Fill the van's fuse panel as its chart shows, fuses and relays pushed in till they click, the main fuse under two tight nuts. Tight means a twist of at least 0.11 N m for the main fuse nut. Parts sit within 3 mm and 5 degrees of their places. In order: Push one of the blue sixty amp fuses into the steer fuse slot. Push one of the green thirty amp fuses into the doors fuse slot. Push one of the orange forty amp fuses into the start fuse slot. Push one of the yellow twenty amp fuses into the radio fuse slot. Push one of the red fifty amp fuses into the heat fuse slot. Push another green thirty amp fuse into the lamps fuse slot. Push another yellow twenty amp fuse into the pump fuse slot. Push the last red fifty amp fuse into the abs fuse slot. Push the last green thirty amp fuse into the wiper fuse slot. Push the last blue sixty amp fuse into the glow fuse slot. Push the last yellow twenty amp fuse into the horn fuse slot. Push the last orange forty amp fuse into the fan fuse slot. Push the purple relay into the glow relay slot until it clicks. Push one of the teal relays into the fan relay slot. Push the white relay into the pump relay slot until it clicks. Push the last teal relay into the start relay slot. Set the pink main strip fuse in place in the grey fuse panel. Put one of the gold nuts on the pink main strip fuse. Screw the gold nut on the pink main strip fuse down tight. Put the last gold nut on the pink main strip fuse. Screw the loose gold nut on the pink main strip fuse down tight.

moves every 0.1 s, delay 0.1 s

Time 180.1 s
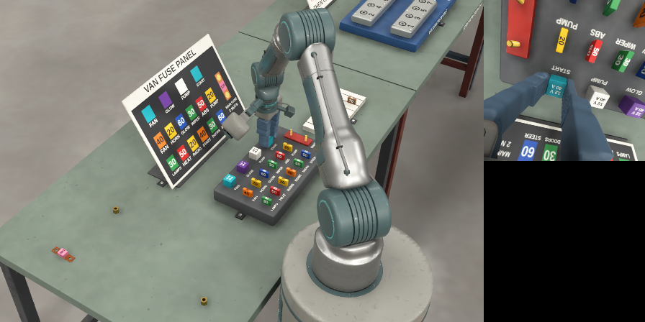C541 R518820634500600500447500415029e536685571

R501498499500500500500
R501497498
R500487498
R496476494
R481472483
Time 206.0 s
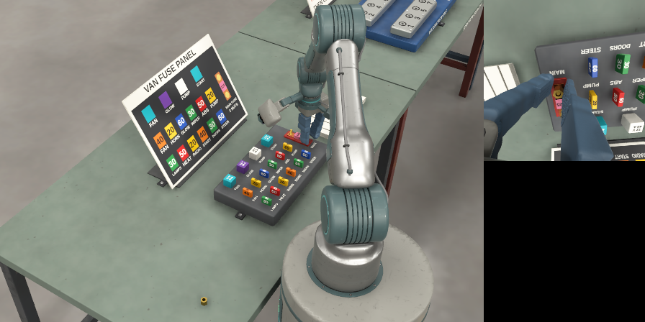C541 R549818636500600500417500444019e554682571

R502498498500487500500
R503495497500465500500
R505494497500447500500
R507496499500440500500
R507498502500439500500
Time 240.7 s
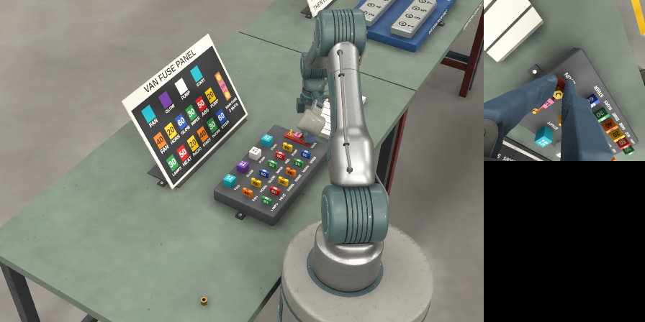C541 R552819637500599489507489401014e555687575

R496499496501543500500
R495499496501546500500
R496499497500537500500
R496499498500530501500
R496499499500529501500
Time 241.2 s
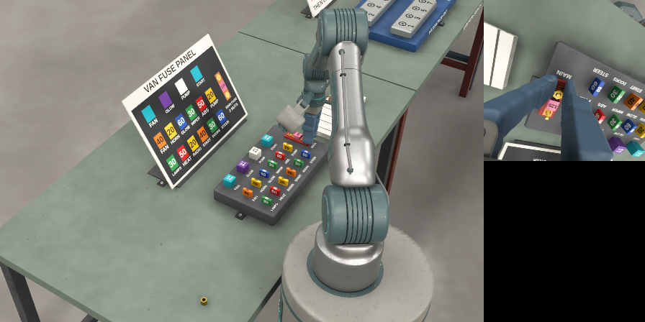C541 R551819636495599490451489414014e556686574

R496499499500529500500
R497500500500528500500
R498500499500519500504
R500500499500509501500
hold
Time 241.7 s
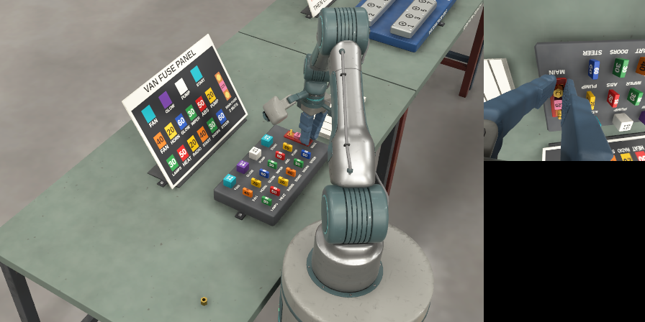C541 R549819636492599493422490438015e556685574

hold
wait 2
R501500499500501500510
R501500499500501500506
hold
hold
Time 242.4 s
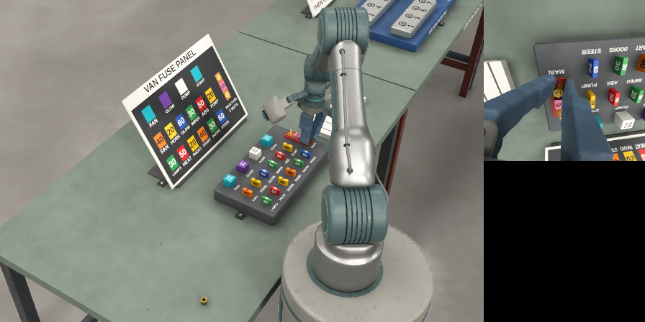C541 R549819636492599493421489440021e556685574

R502499499
hold
R502495499501500499500
R502488499502500498500
R503479500503500496500
R503472500504501495500
R502472500504501495500
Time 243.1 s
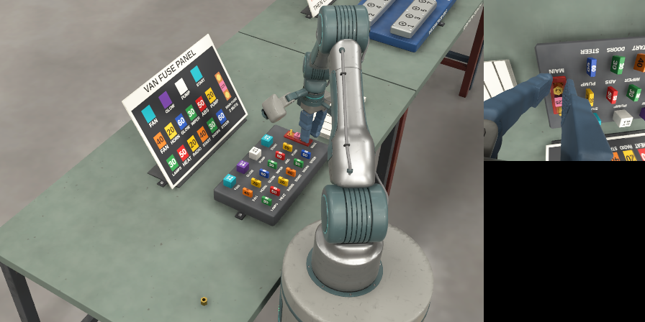C541 R549814636495600496420494440021e555680570

R501478499503500497500
R500487499502500498500
R501494499
hold
hold
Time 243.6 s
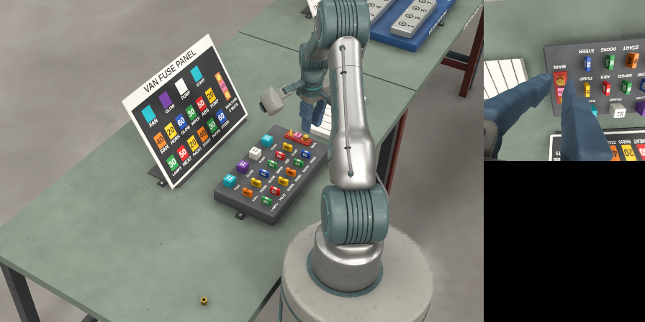C541 R550807636500600500420500440021e554676566

hold
B499500500
B490501500
B475501500
B459502500
B450503500
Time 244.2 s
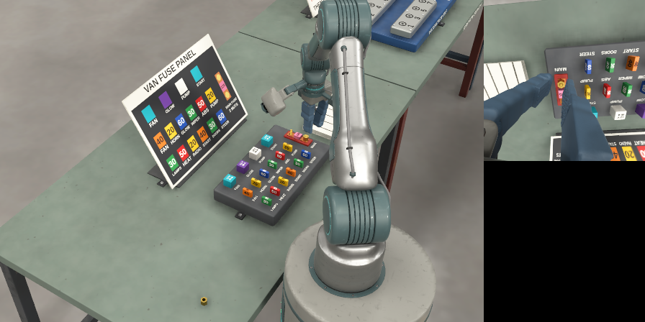C541 R552807635500600500420500440021e558676565

B450503500
B460502500
B476501500
hold
hold
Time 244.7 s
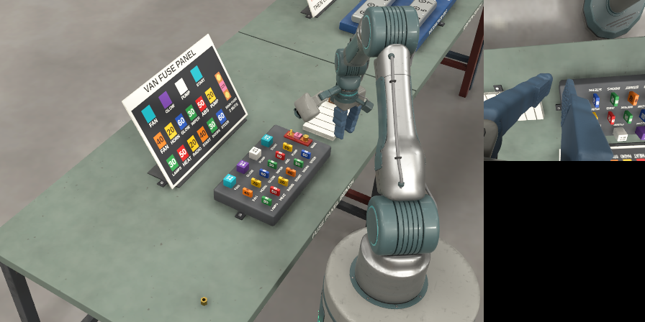C541 R574807628499600500420500440021e578676559

hold
hold
hold
R494498488500499500500
R484499477500498500503
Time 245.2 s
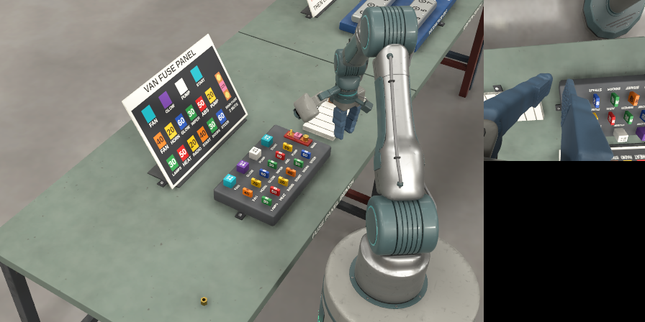C541 R573807628500600500420500440021e577676558

R472499461500496500500
R465499451500495500500
R460498444500495500500
R458498442500495501500
R458499442500495501500
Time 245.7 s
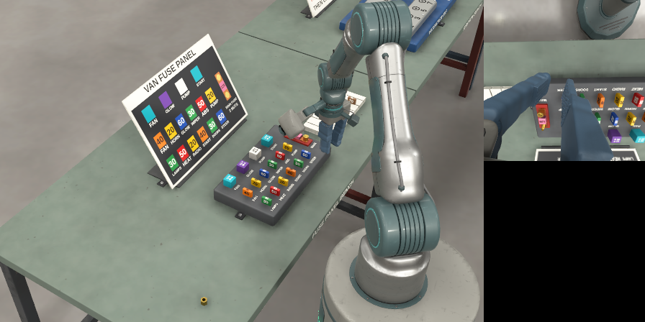C541 R557807607501600500424501435024e568666546

R459499442499495501500
R458499442499495500500
R458499442499494500500
R458499441499494501500
R458499442499495501500
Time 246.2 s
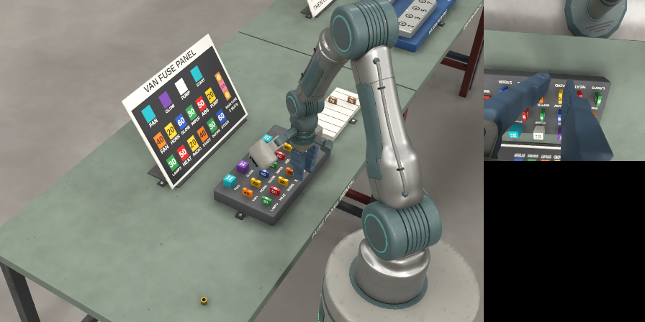C541 R536807579501600501431501428024e556660532

R458499442499495501500
R458499442499495501500
R457499441499494501500
R457499441499494501500
R457499441499495501500
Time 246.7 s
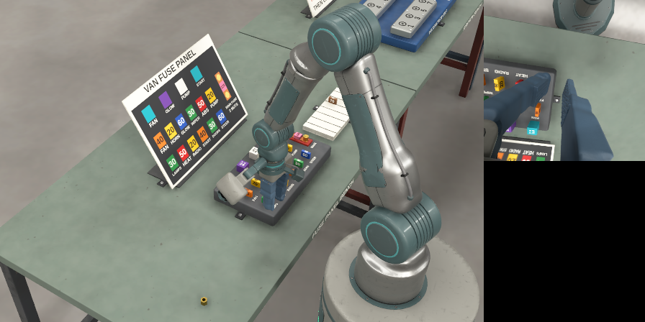C541 R517807553501600501437501423024e547657521

R457499442499495501500
R457499442499495501500
R457499442499494501500
R457499442499494501500
R457500442499495501500
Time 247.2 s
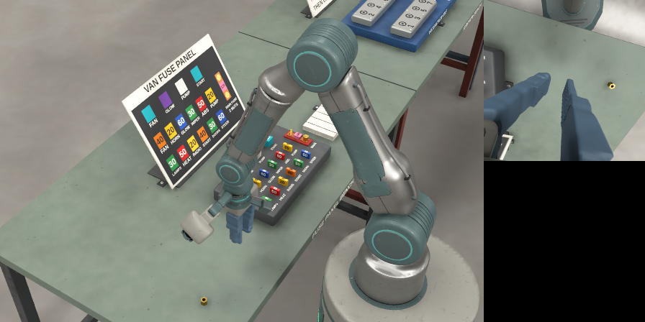C541 R495807525501600501444501417024e536658505

R458509444499495501500
R462520448498495501500
R472533462
R483540477499498501500
R493537491
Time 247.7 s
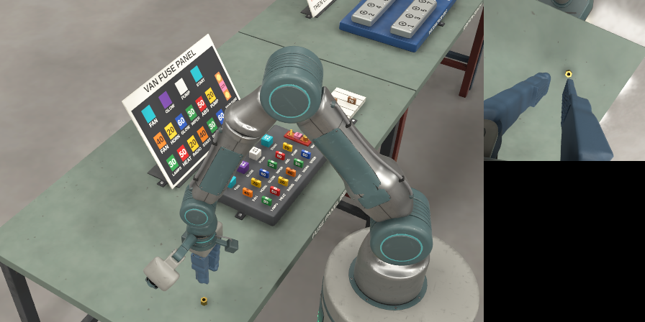C541 R477814499501600501451501413024e521665493

R497526497
R500512500
hold
R501500501
hold
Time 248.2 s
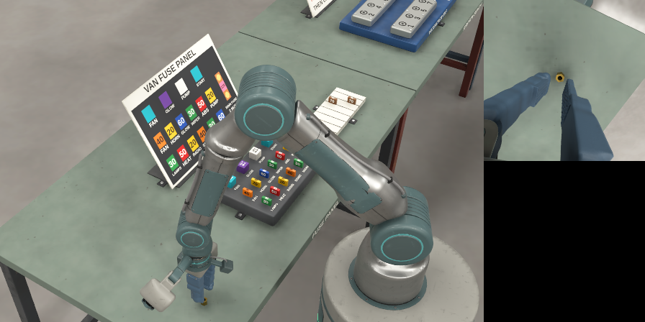C541 R475826497500600500452500412024e512673492

hold
hold
hold
R501499501
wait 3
R501504501500501500500
R500509502500502500500
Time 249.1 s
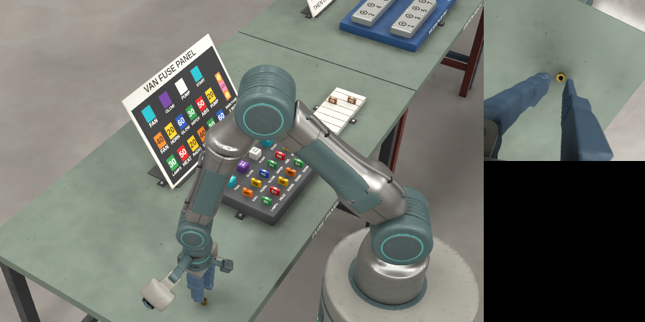C541 R474826497500600500452500412024e512673493

R500513502500502500500
R500513501
R501511500
R501506500
R501503500
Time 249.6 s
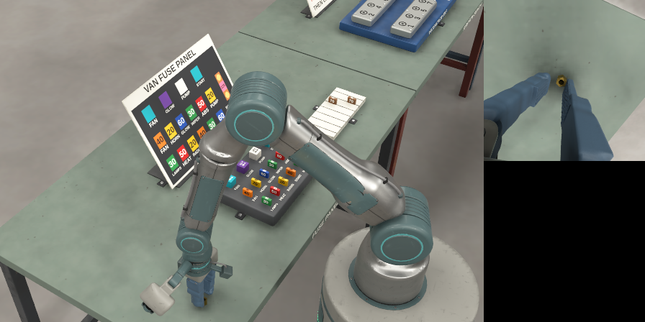C541 R474832498500600500450500413024e507677493

R501502500500500500487
hold
hold
hold
R501499500
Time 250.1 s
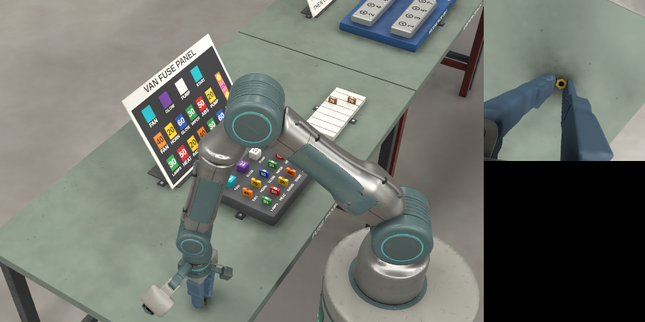C541 R474833498500600500450500413014e507678494

R501489500
R501476501500500500497
R504457507500501501497
R508448516500501500497
R514451531500502500500
